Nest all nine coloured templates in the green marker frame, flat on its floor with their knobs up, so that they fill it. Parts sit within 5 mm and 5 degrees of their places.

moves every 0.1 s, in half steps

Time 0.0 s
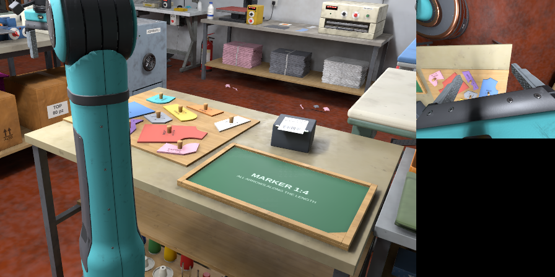C524 R396567520500600500406500534110

R502498498500500500460
R504498498500500500460
R508500500500498500460
R524510503500496500462
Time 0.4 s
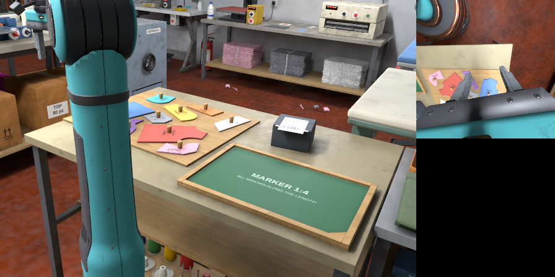C524 R397568520500600500406500534052

R544524508500492500500
R577544516500486500500
R609562524500480500500
R638578531500474500500
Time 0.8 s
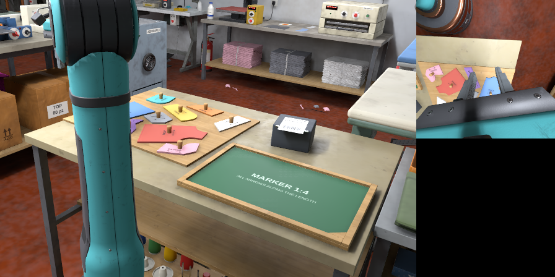C524 R409575523500600499403500526043

R656588536502472500500
R666594537502470500500
R672596539502468500500
R672598539502468498500
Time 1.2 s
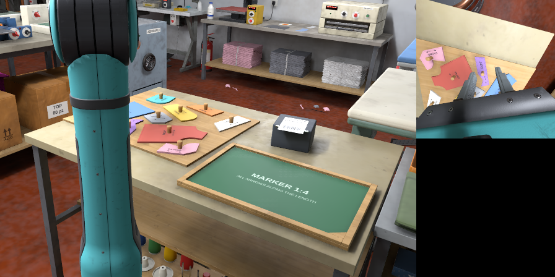C524 R436591530499600499400499509043

R674598539502468498500
R668596537502470498500
R662592535502470498500
R640584532502474498500
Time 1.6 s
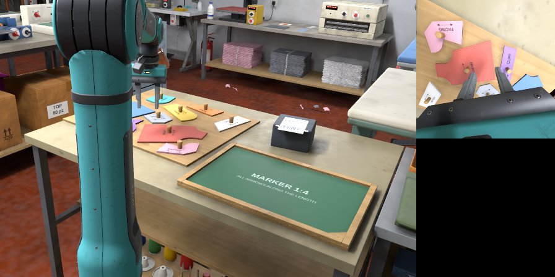C524 R463607536499600500400499491043

R614574526500478498500
R579556518500486498500
R549542509500492498500
R524524503502496498500
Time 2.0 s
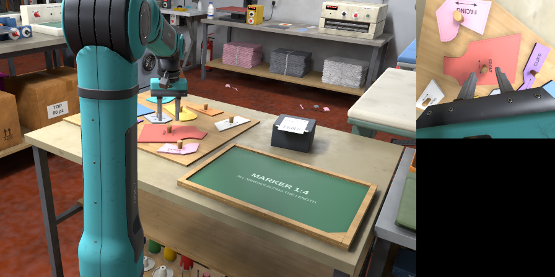C524 R476617539500600499401499483043

R510512499
hold
R500500500500500500500
hold
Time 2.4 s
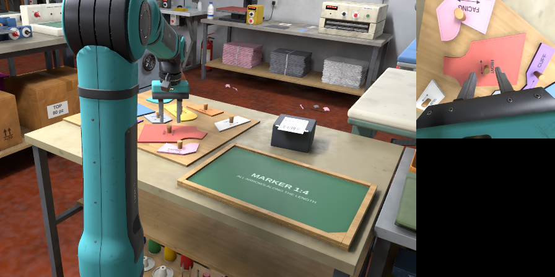C524 R477618540500600500401500483043

hold
R500498498
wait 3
R500496496
hold
hold
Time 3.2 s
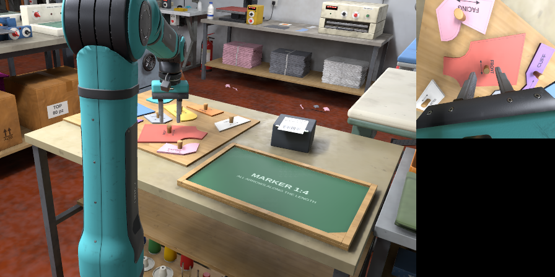C524 R477618539500600500401500483043

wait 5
R500510500
R498524502
R498538502
R498540502
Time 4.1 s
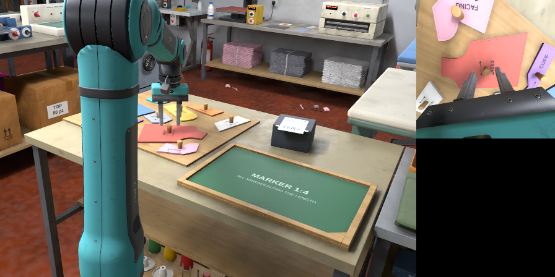C524 R476621540500600500401500483043

R500532500
R500520498
hold
R500502498
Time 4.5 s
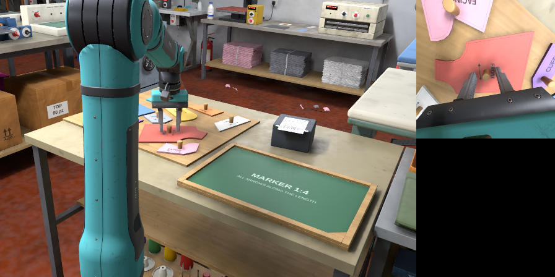C524 R476626540500600500401500483043

R500500498
R500498498500500500460
R500498498500500500460
R500498498500500500466
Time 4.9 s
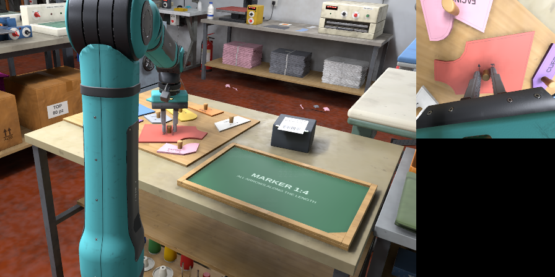C524 R476626540500600500401500483016

hold
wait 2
R500492498
R500482498
R500462498
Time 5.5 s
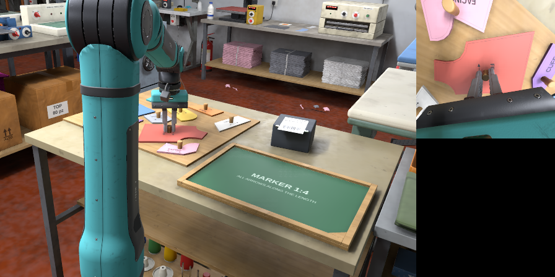C524 R476626540500600500401500483015

R502444496
R508432494500504500500
R517434485500510500500
R538450470500522500500
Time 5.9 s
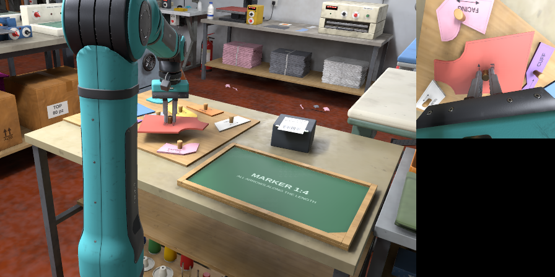C524 R477616539500600500401500485015

R563468450500534500500
R592484427500550500500
R617492407500564500500
R634496395500574498500
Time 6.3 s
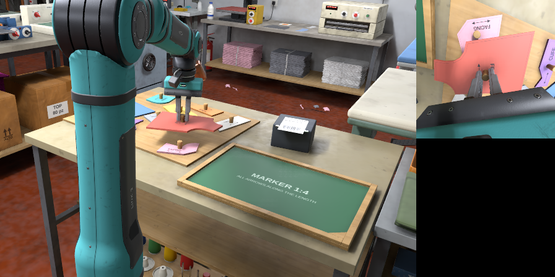C524 R490613530499600500400499510015

R644498386500578498500
R648498384500580498500
R650498384500582498500
R650498384498582498500
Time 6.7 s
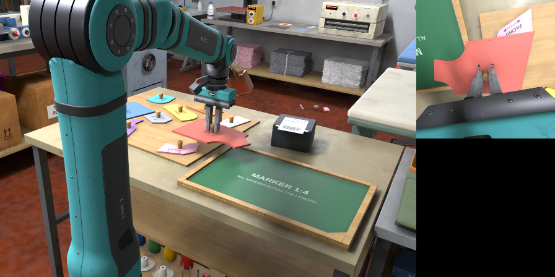C524 R514613511499600501415498552015

R650498384498582496500
R648498382498582496500
R648498382498582496500
R648498384498582498500
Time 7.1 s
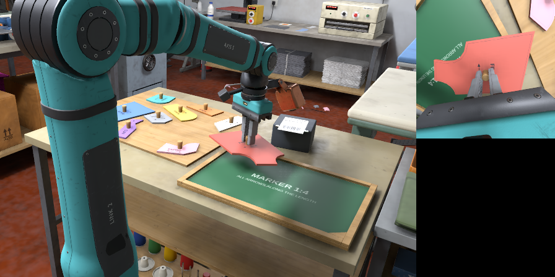C524 R538613492499600501448499585015

R650498384498582498500
R650498384498582498500
R648498384498582498500
R642502388496578498500
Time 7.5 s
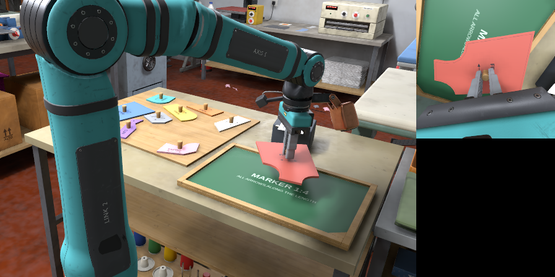C524 R562613474499600501493499600015

R632506395496572498500
R611518412496560498500
R586532431498548498500
R556540455498532498500
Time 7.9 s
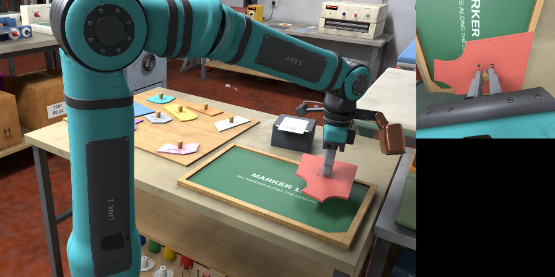C524 R582615458499600500529500596015

R531542474
R513532487500508498500
R504522496
hold
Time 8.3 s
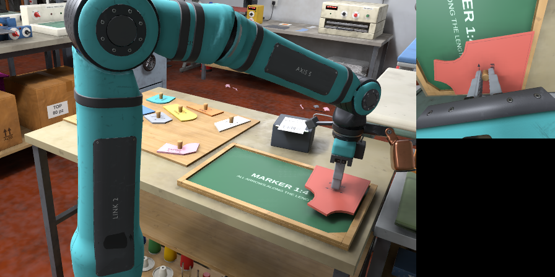C524 R586622455500600500537500593015

hold
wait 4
R496496500
hold
hold
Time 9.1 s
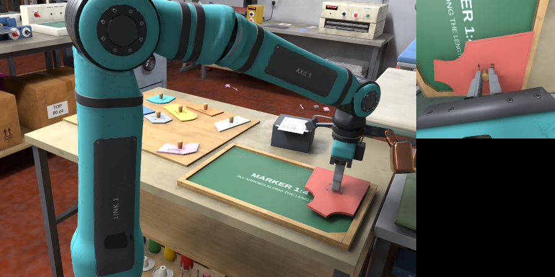C524 R586622455500600500537500593015

hold
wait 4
R498500500
R498504502
R498508502
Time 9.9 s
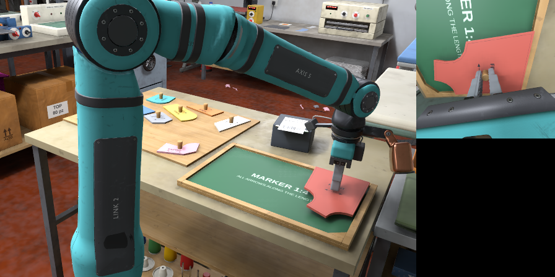C524 R586623456500600500537500593015

R498510500
R500508500
R502506500
R504504500
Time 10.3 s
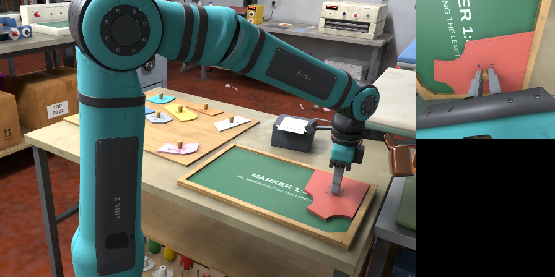C524 R586625456500600500537500593015

R506502500
R504500500
R502500500
R500500500
R500502498
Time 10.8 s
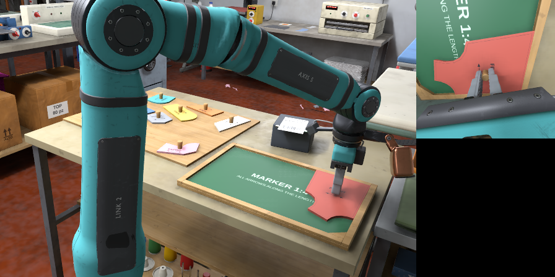C524 R587625456500600500537500593015

hold
hold
hold
R498496498
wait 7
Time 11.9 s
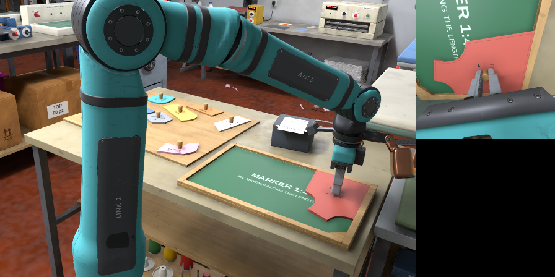C524 R587625456500600500537500593015

R498498498500500500527
hold
R498498500
hold
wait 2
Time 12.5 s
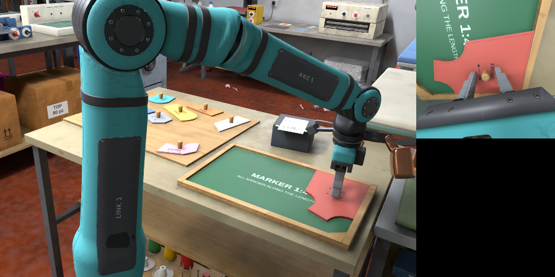C524 R587625456500600500537500593042

R498492498
R500486498
R498472500
R494458502
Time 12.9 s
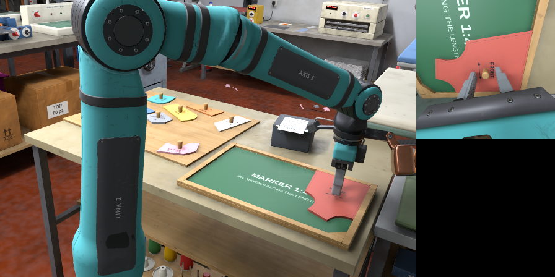C524 R587623456500600500537500593042

R479448511500496500500
R457448520500494500500
R426460538500490500500
R399474554500486500500
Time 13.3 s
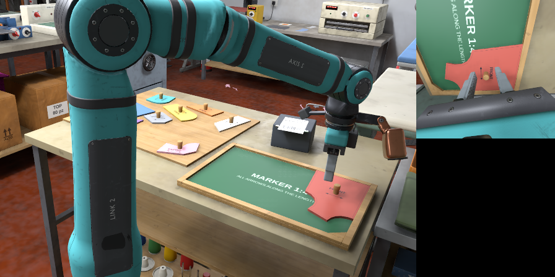C524 R580616460500600500534500594042

R370486569500482500500
R352494580500480500500
R340498585500480500500
R334500587500480500500
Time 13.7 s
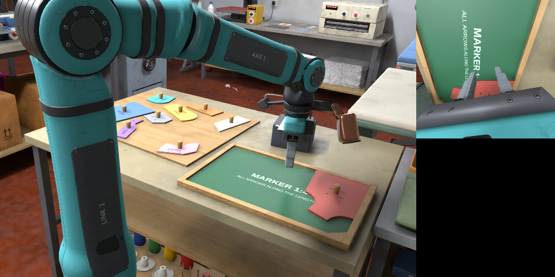C524 R557615473501600499523500597042

R334498587500478502500
R335498589502478502500
R335498589502478502500
R335500589502478502500
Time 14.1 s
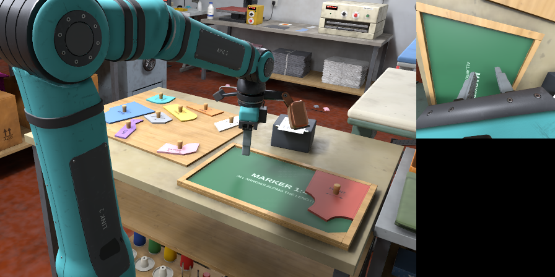C524 R530615488501600499511501599042

R335500589502478502500
R337502589502478502500
R340506585502480504500
R352510578500480504500
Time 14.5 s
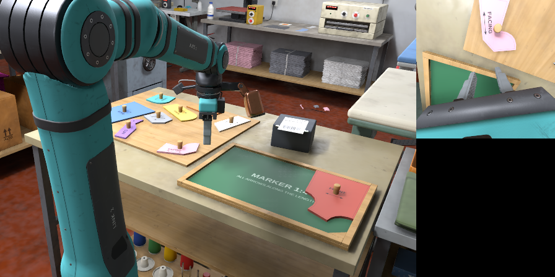C524 R503615502501600500499500600042

R375514565500484504500
R403514551500488502500
R436510534502492502500
R463506520
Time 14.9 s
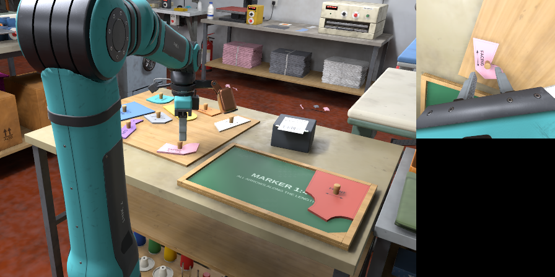C524 R488618511501600499492501600042

hold
hold
hold
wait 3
R500500498
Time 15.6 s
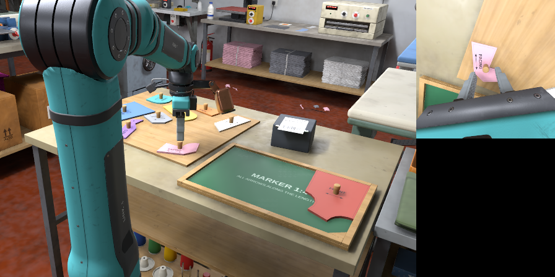C524 R487618512500600500491500600042

hold
hold
R502498498
hold
hold
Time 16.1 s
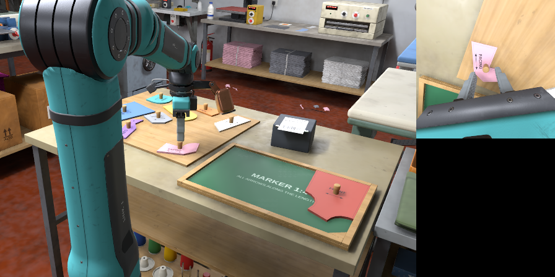C524 R487618512500600500491500600042

hold
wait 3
R498512498
R496526498
R496536498
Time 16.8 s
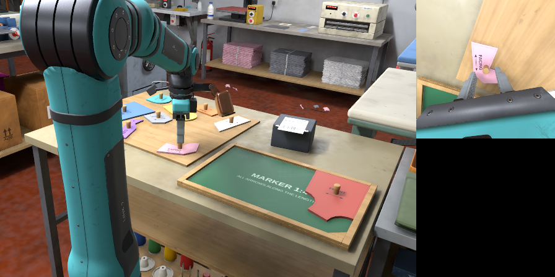C524 R487621511500600500492500600042

R498536500
R500530498
R500522498
hold
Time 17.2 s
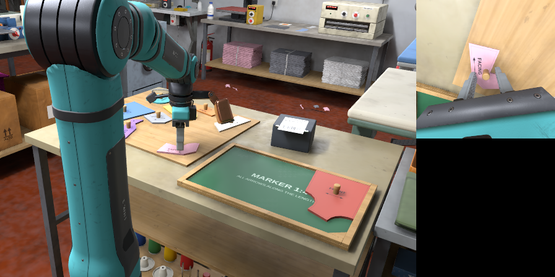C524 R487626512500600500491500600042

hold
hold
R500498498500500500460
R500500498500500500460
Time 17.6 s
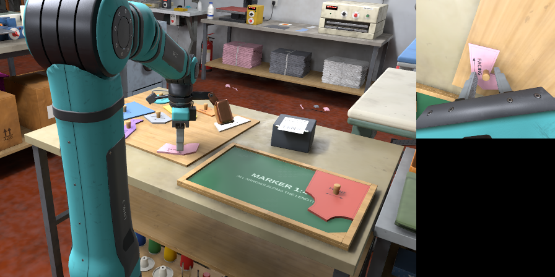C524 R487626512500600500491500600027

R500500498500500500462
hold
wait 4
R500492500
R500482500
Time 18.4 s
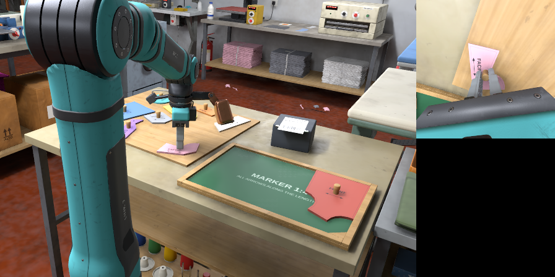C524 R487626512500600500491500600015

R500464498
R500446496
R506436492
R515436483500502500500
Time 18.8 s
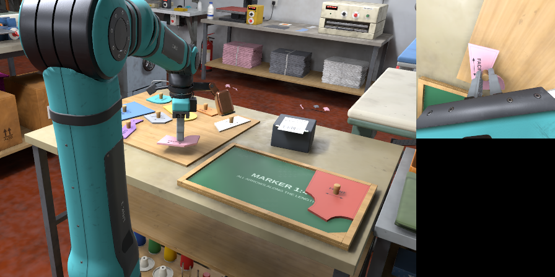C524 R487618511500600500491500600015

R534452466500504500500
R555470445500508500500
R580486418500512500500
R600492394500514500500
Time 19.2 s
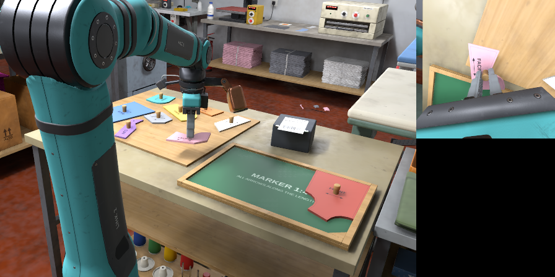C524 R497613502499600500496500600015

R616496380500516498500
R625498371500516498500
R627498371498518498500
R625498371498518498500
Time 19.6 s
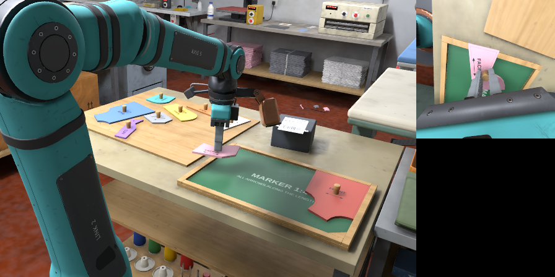C524 R517613482499600501506499600015

R625498373498518496500
R623498373498516496500
R623500373498516496500
R623498371498516498500
